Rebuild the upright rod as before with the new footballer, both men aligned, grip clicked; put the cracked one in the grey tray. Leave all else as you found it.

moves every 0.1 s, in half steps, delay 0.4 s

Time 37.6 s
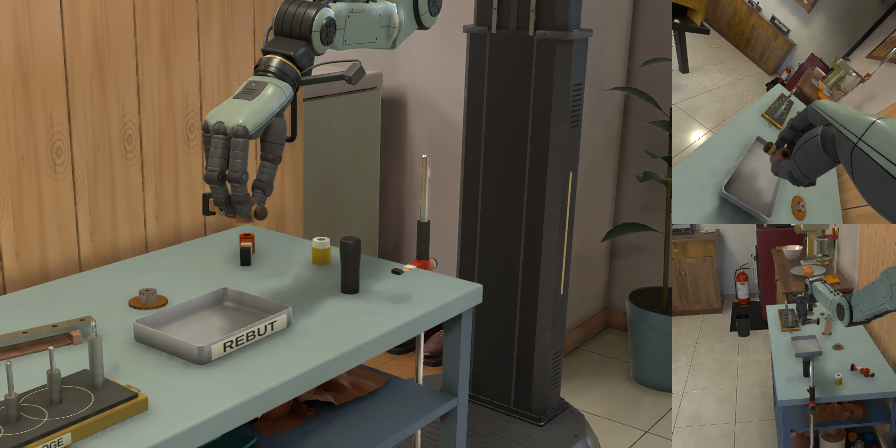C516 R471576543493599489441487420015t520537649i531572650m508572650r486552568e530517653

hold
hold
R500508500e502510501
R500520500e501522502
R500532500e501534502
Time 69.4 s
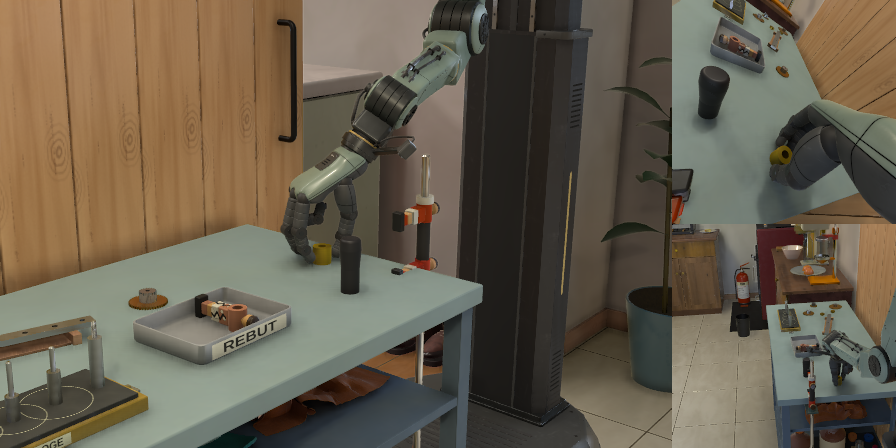C516 R495614614500600500406500467028t520531649i531580650m508577650r486548579e558532702

Ri500495500
Rt501513497i499497499m500494498r500501499
Rt502523494i498494497m499490496r500500496
Rt503521494m499491497
Rt502521494i498491497m499490496r500500496
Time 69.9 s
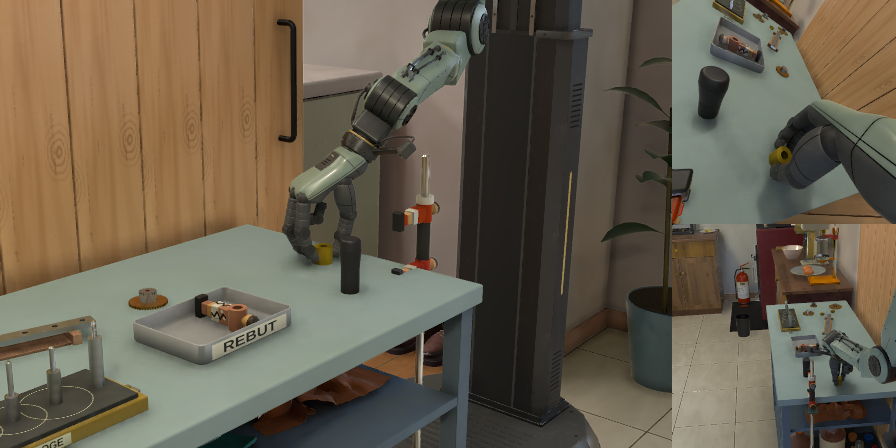C516 R495614614500600500406500467024t519531649i531574650m508574650r486548579e558532702

Ri499490497r500500497
R500498500r500500497
R500490500r500501497
R500478500r500501497
R500458500
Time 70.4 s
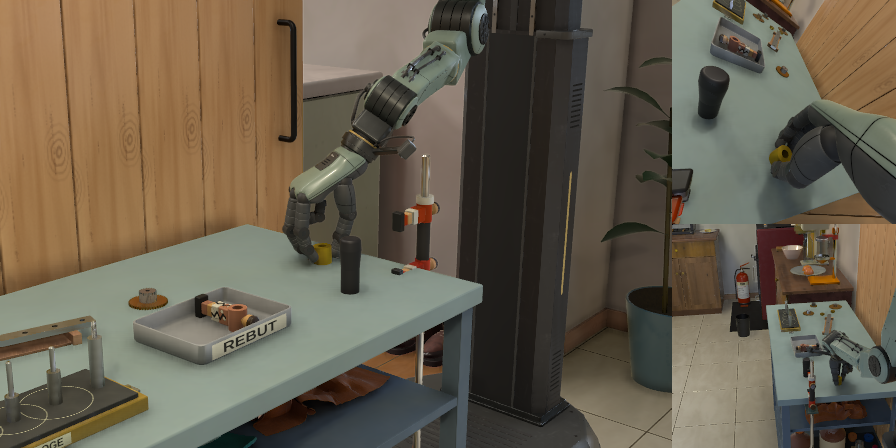C516 R495614614500600500406500467020t520535648i530575650m508573650r486548575e558532702

R502442499r500501497
R506426500t501521494i498489497m500489496
R513414501t501524492i498488496m500488495r500501498
R525410500t502527491i498487495m500487494r500502498
R539416500t502528490i497486495m499486493
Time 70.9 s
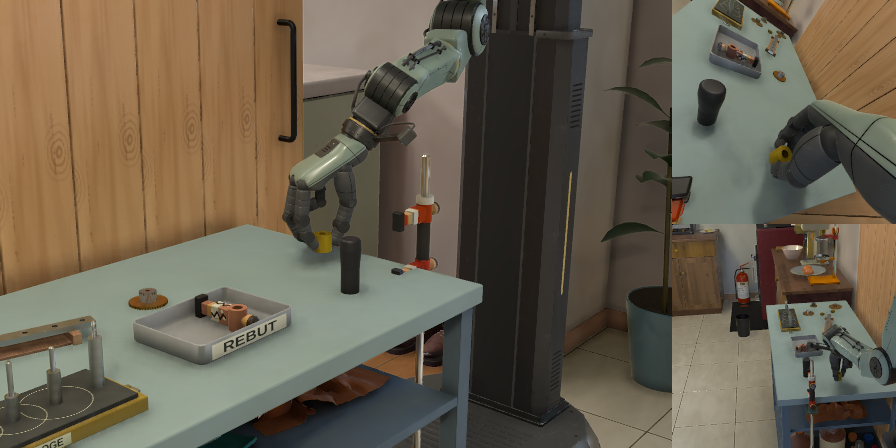C516 R495607614500600500405500467020t520535648i531575650m508573649r486549571e559533704

R556424500m499486494
R568430501
R577438501
R582444499
R584446499
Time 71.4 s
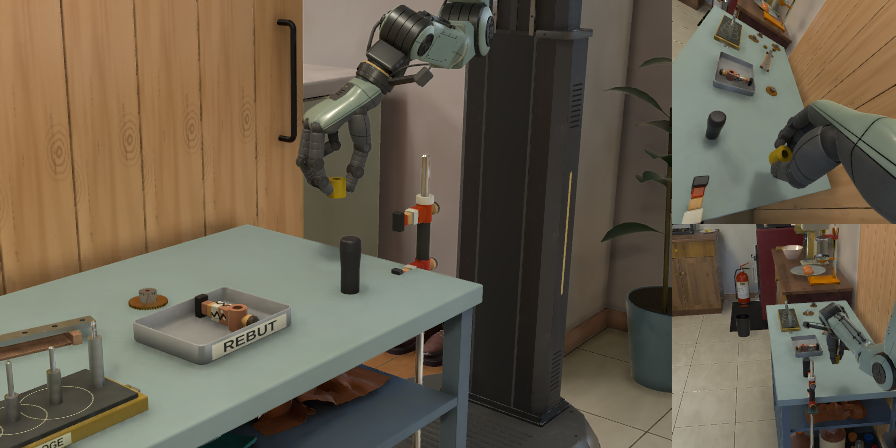C516 R502584614500600500405500467019t520535648i531574649m508572649r486552567e562534707

R582448499
R579460500
R570478500
R546502500
R518520499
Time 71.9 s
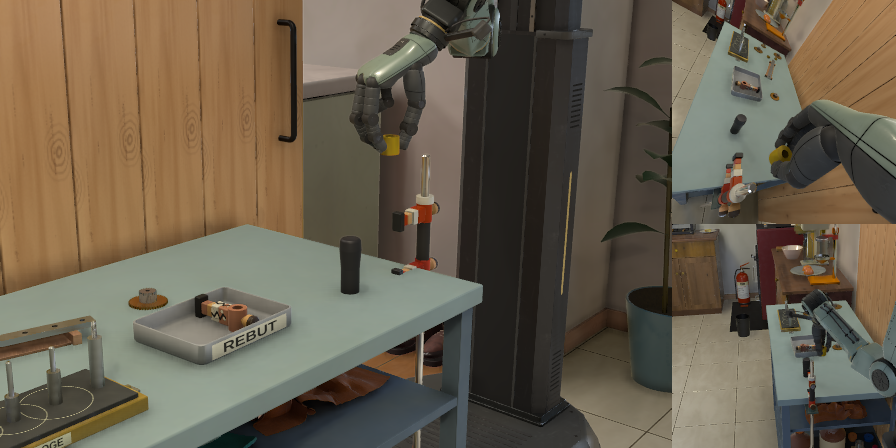C516 R524567614500600500406499467019t520535648i530575650m508572650r486552567e566534710

R504518499t501524492i498488496m500487494
Rt500519495i499490497m500490496
hold
hold
R500508500t500520494i498491497
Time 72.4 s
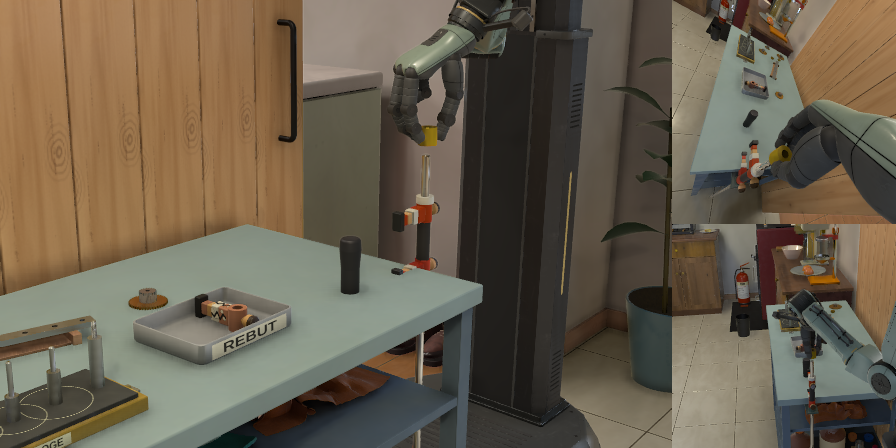C516 R536566614500600500405500467019t520535648i530575650m508572650r486552567e569534710

R498518501
R499520502
R499520502
R500526500
R502536499t501521494i498490497m499489495
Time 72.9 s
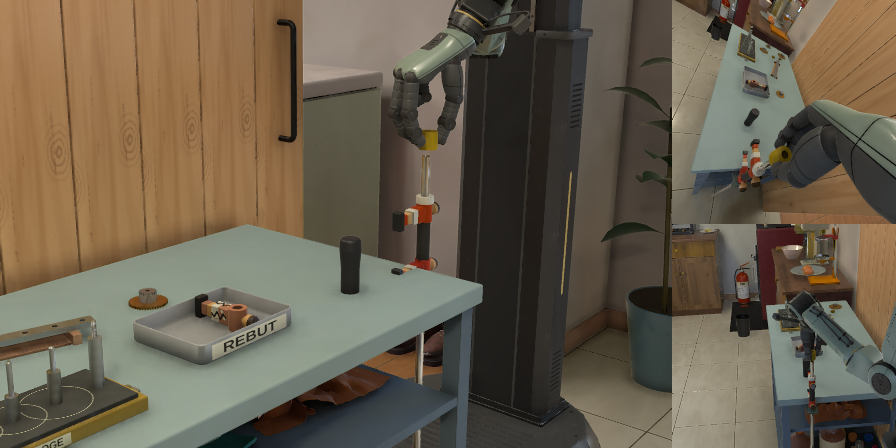C516 R537567614500600500406500467020t519535649i531574650m508573650r486552567e569534710

R502544499t501524492i498489496m499488494
R502550501t502527491i498487496m499486494
R502548501t502528490
R501544502m500486494
R501534502
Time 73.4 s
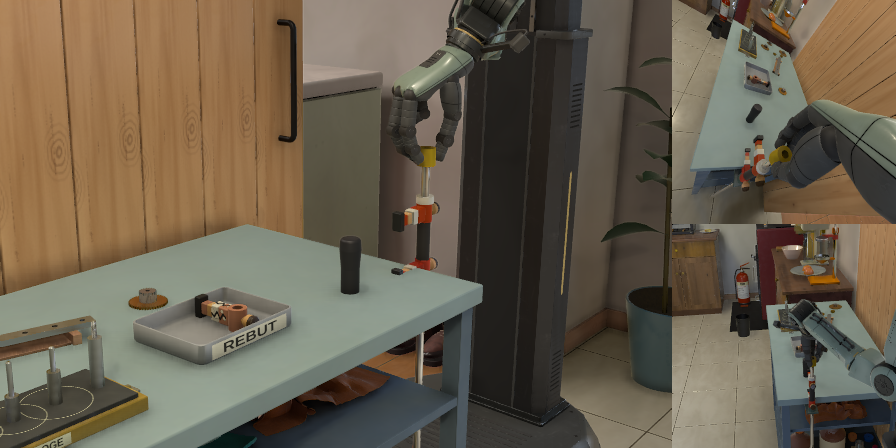C516 R536575614500600500405500467019t519535649i531574650m508572649r486552567e569535712

R502524501
R502520499
R502518499
hold
hold
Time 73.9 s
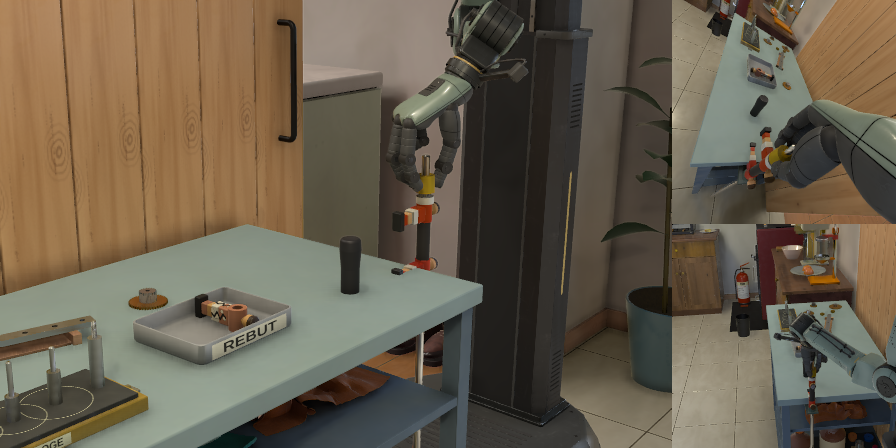C516 R536585614500600500405500467019t520536648i531575650m508573650r486552567e569535714

hold
Rt501514496i499493498m499492497
Rt500501500i500501500m500500501
Rt500499500m500501500
R501512502i500501500
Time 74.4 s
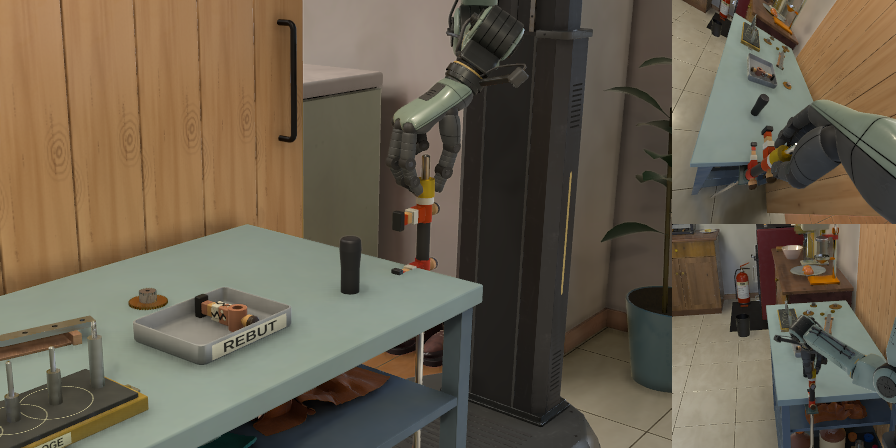C516 R536586614500600500405500467019t519536648i531574650m508573649r486552567e569535714

R500506500t500499500m500500499
Ri500501500m500501500
Rt500496500i500505500m500505500r500500501
Rt500492500i499509500m500512500r500498505
Rt500490500i499511500m500514500r500499506
Rt500490500i499510500m500512500r500499506
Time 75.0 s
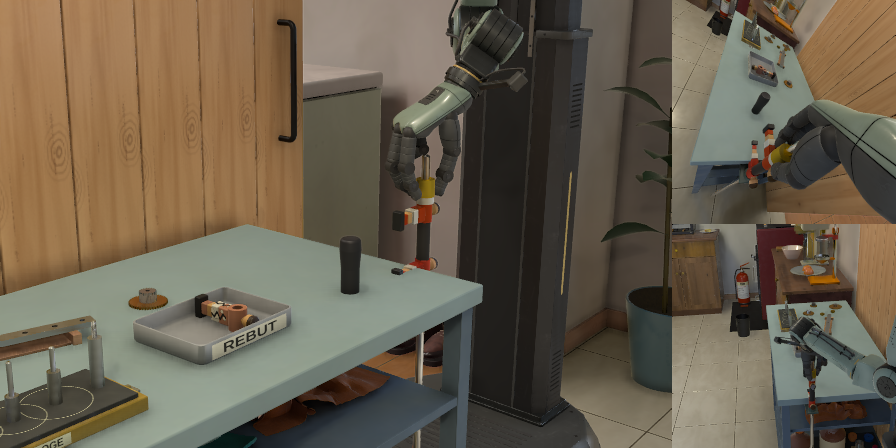C516 R536588614500600500406500467023t519533648i532577650m508574650r486552567e569535714

Rt500495500i500506500m500506500r500499506
Rr500499505
Rr500498505
hold
R500494500
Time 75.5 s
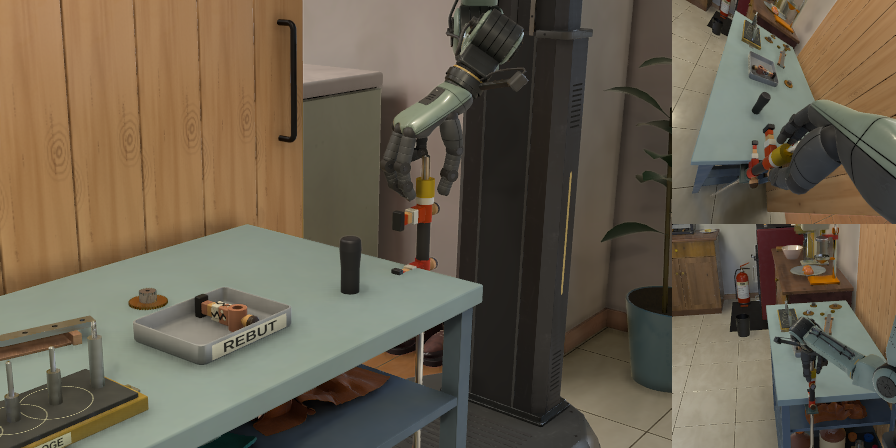C516 R536588614500600500406500467046t519523649i531589650m508589650r486551573e569535714

R500480500
R500462500
R500442500
R500430500
R500424500
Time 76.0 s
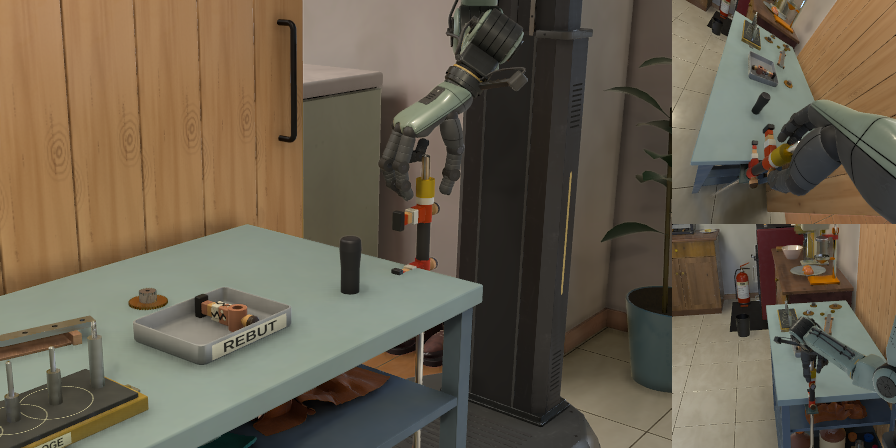C516 R536587614500600500406500467051t519521649i531591650m508591650r486548580e569535714

R491428490500498500500
R476438473500492500500
R459472455502488499500
R446518436500484500500
R438548429500482500500
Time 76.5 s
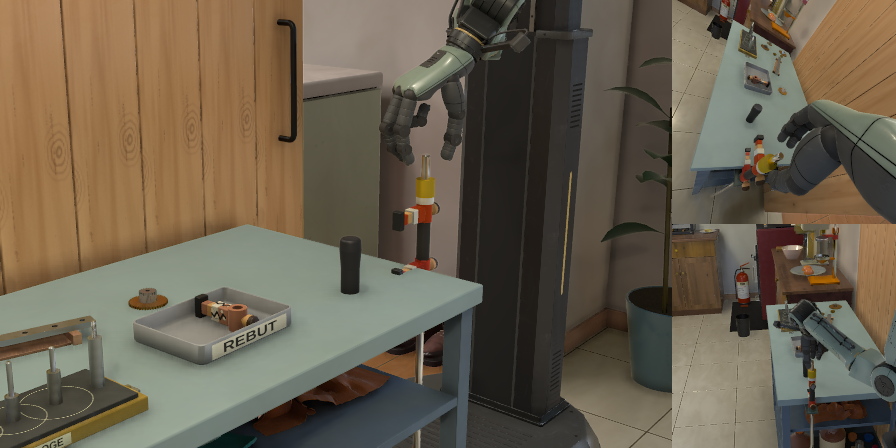C516 R536571614500600500406500467051t519521649i531591650m508591650r486548580e569535712

R436556428500482500500
R438556427499482502500
R438558429497480503500
R442560435496482501500
R450564443498486501500
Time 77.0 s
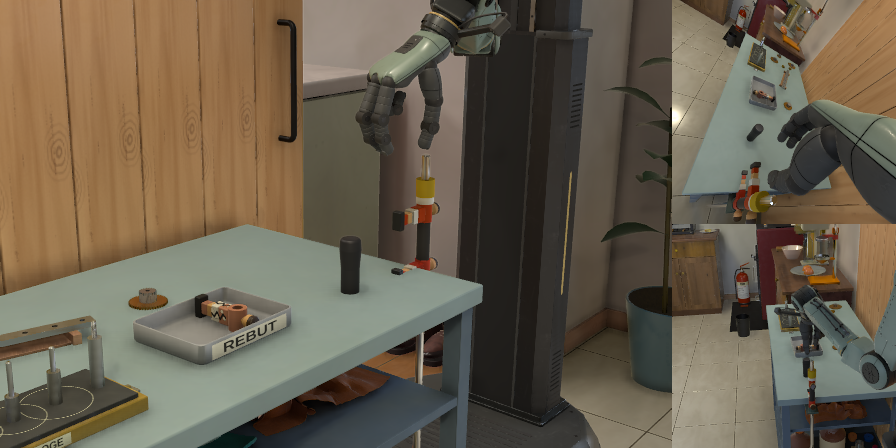C516 R525568601501600501410501456051t519521649i531591650m508591650r486548580e565532700

R464562458498490501500
R482552480496494501500
R495532495
R501514502
hold
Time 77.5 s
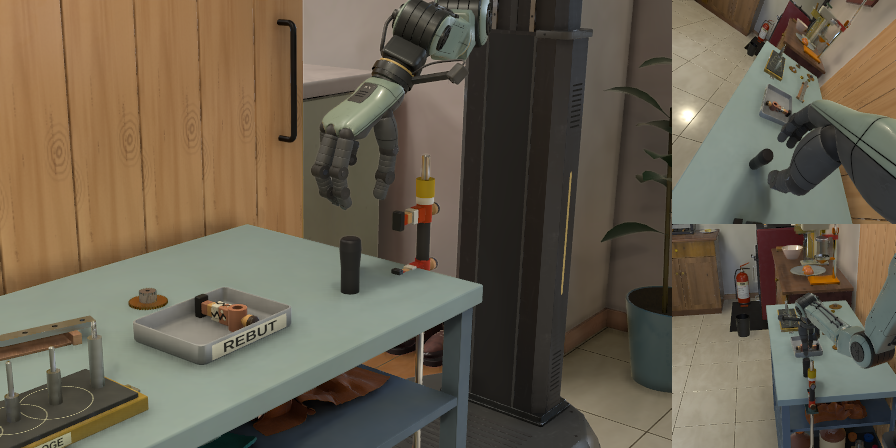C516 R509584583500600501419501442051t519521649i531591650m508591650r486548580e557526685

R502502501500500500500
hold
hold
R500516500t501504500i500496500m500497500
R501534502t501505500i500495500m500495500
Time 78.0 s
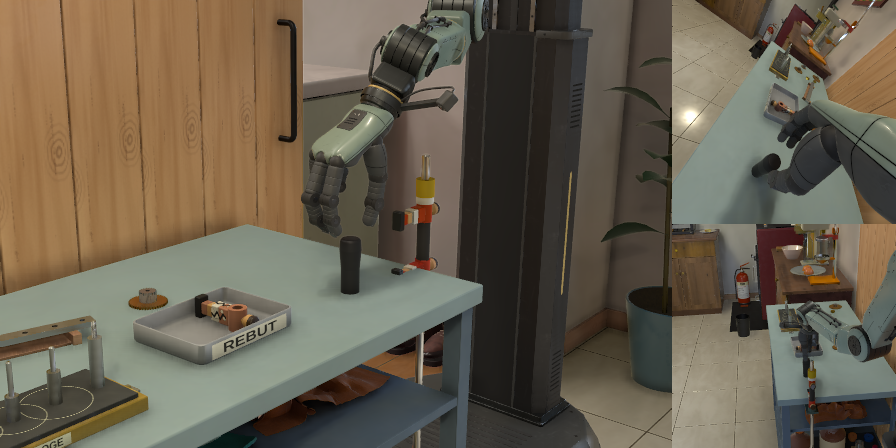C516 R506592580500600500420500440051t519521649i531591650m508591650r486548580e555525683

R501550502i500495500m500495500
R500556500t500504500i500494500m500495500
R500550500t500504500i500495500m500495500
R500538500i500494500m500495500
R502522499t500504500i500494500m500495500
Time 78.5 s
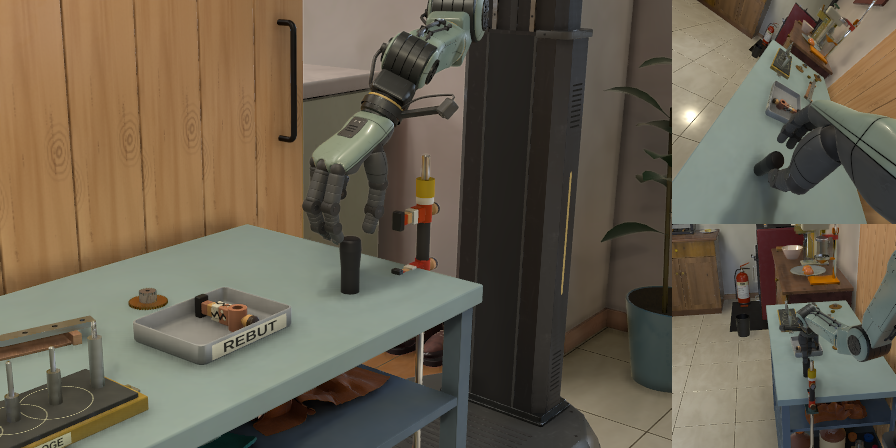C516 R506596580500600500420500440045t520524649i531588650m508589650r486548580e555524682

Rt500504500i500494500m500495500
R500498500t500504500i500494500m500495500
Rt500504500i500494500m500495500
Rt500504500i500494500m500495500
Rt500501500i500499500m500499500
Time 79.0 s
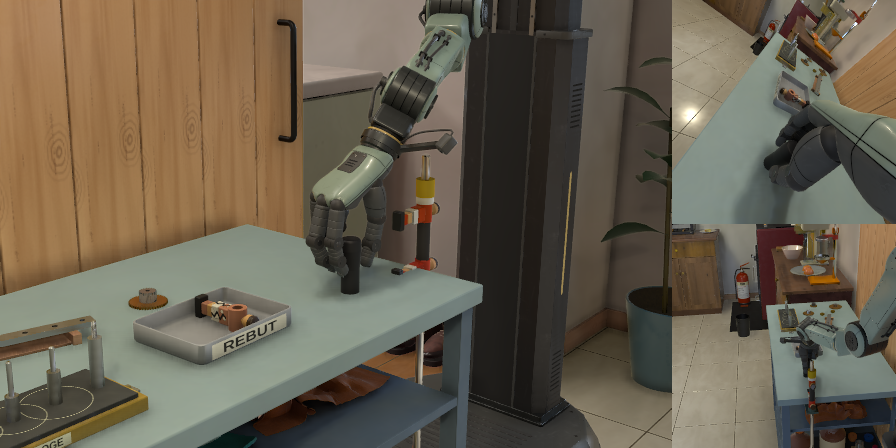C516 R507607580500600500420500440032t520529649i531579650m508581650r486548580e554523679

Rt500512497i499495498m500496498r500500498
Rt502523493i498490496m499491496r500500496
Rt503530490i497486495m499487494
Rt503528490r500500496
Rt503528491i497485495m500486494r500500497
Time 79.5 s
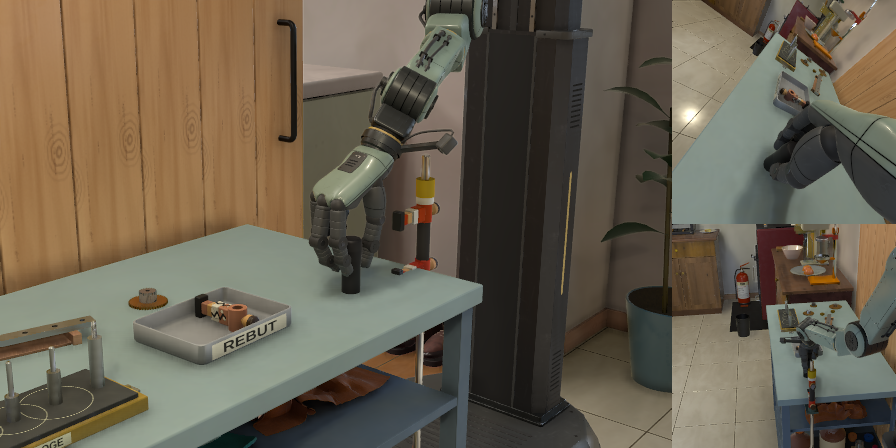C516 R507607580500600500420500440023t520532649i531573651m508576650r486548580e554523679

Rr500500497
R500498500r500501497
R500490500
R500478500m499486494r500501497
R500458500
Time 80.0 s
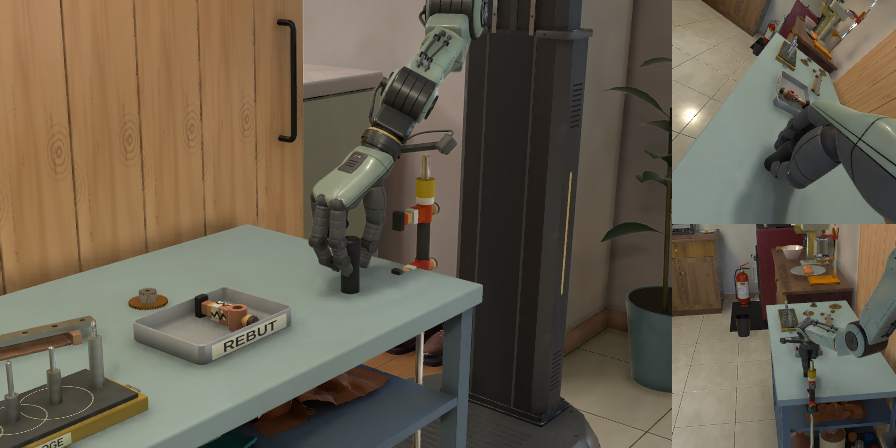C516 R507607580500600500420500440019t520535648i530573650m508575649r486548574e554523679

R501440502r500501497
R503422505
R509410512
R520410522r500502499
R529414534
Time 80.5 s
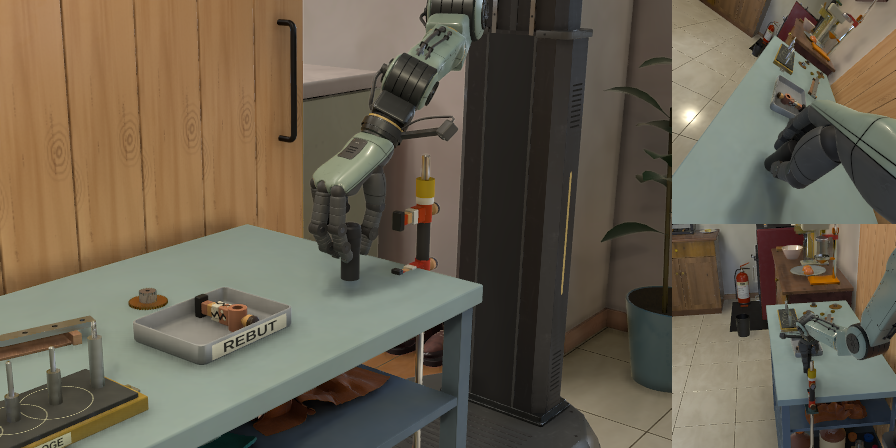C516 R507600580500600500420500440019t520535648i530573650m508575649r486550570e554524681

R541424547
R552432557
R558440563
R559446567
R559448567
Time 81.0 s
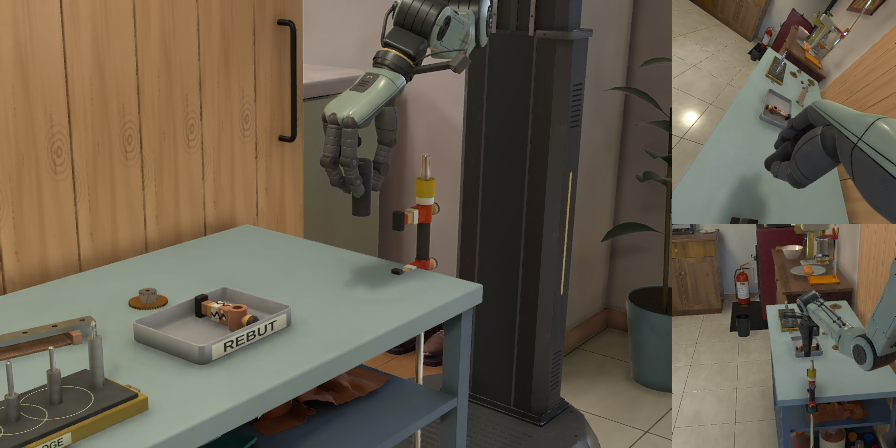C516 R512577586500600499420499440019t520535648i530573650m508575649r486552567e558528689

R559448567
R556460564
R550478557
R532502537
R514522515
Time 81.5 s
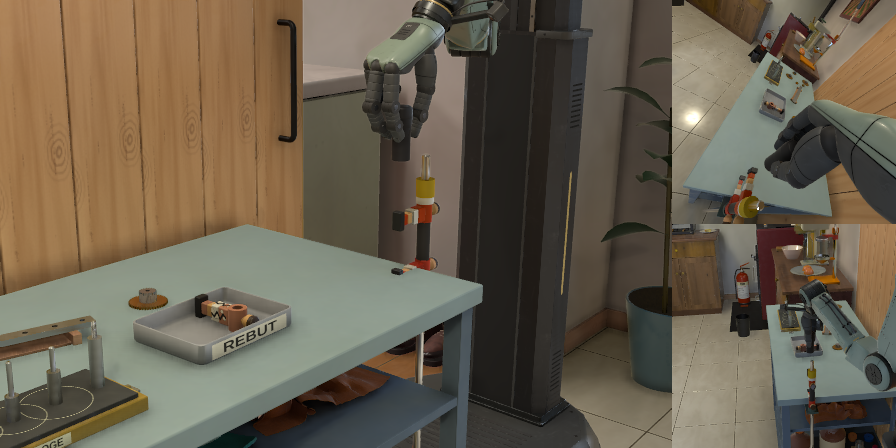C516 R527560604499600499420499440019t520535648i530573650m508575649r486552567e565533704

R504520501
hold
R500502500
hold
hold
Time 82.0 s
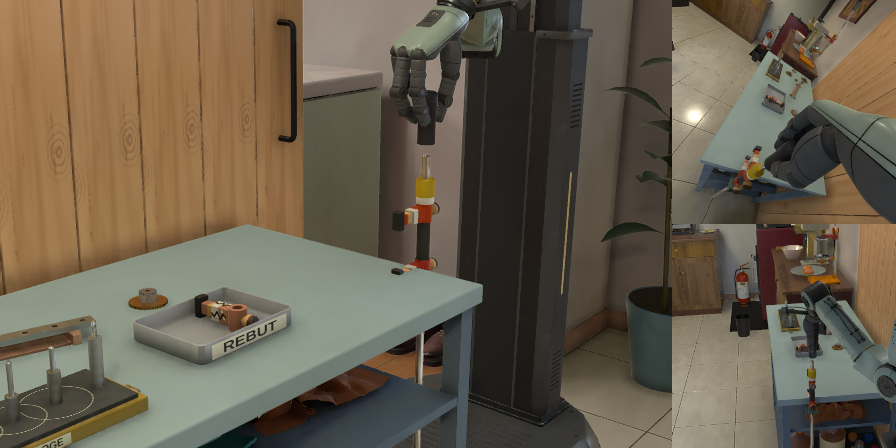C516 R536559614500600500420500440019t520535648i530573650m508575649r486552567e568535714

hold
R499508498
R501518498
R502520499
R500518500
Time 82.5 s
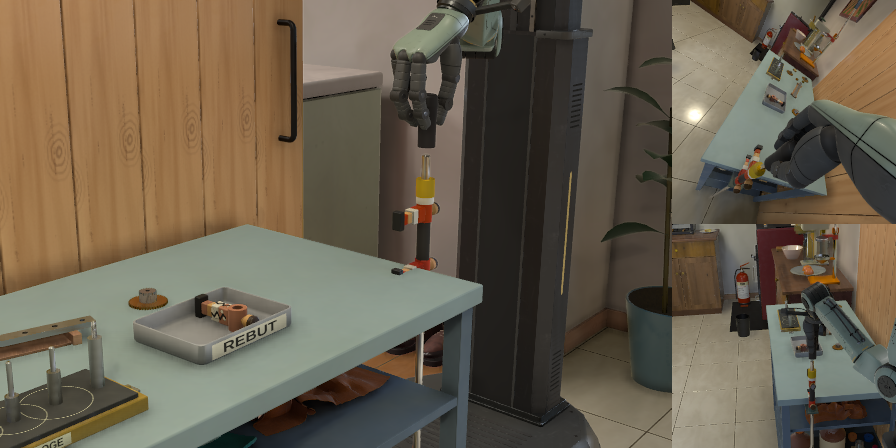C516 R537559614500600500420500440019t520535648i530573650m508575649r486552567e568535715

R500522500
R500528500
R500530500
R501528502
R501524502
